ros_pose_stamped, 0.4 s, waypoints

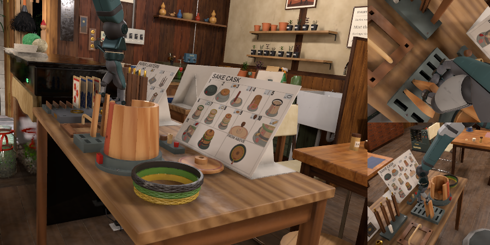R 379 433 150, -58 -18 -80, 76 24 -60, 5, tips 19 56 118, 23 74 99, 5 77 104. Base. Camera 360 -691 323, 26 94 -20, 96 -25 9
pose: {position: {x: 0.3789, y: 0.4329, z: 0.1498}, orientation: {x: -0.561, y: -0.764, z: 0.258, w: 0.188}}
gripper: {position: 0.0050}
thumb: {thumb_x: 0.0188, thumb_y: 0.0556, thumb_z: 0.1178}
index: {index_x: 0.0230, index_y: 0.0744, index_z: 0.0986}
middle: {middle_x: 0.0052, middle_y: 0.0769, middle_z: 0.1040}
base: {forward: 0.0000, left: 0.0000, turn_left: 0.000}

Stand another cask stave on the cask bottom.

pose: {position: {x: 0.3790, y: 0.4321, z: 0.1678}, orientation: {x: -0.564, y: -0.762, z: 0.257, w: 0.189}}
gripper: {position: 0.0000}
thumb: {thumb_x: 0.0199, thumb_y: 0.0619, thumb_z: 0.1143}
index: {index_x: 0.0230, index_y: 0.0741, index_z: 0.0987}
middle: {middle_x: 0.0052, middle_y: 0.0765, middle_z: 0.1041}
